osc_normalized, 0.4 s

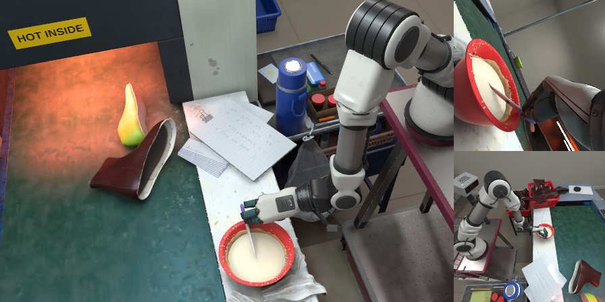R 818 47 94, 53 -45 -71, 85 29 44, 0, tips 15 41 125, 24 51 126, 7 51 125, -10 40 66. Camera 942 679 1128, -9 -63 -77, -98 21 -6

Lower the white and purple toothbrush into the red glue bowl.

[-0.003, -0.009, 0.000, 0.000, 0.000, 0.000, 1.00, 0.000, -0.008, 0.003, 0.000, 0.000, 0.000, 0.000, 0.000, 0.000, 0.000, 0.003, -0.008]
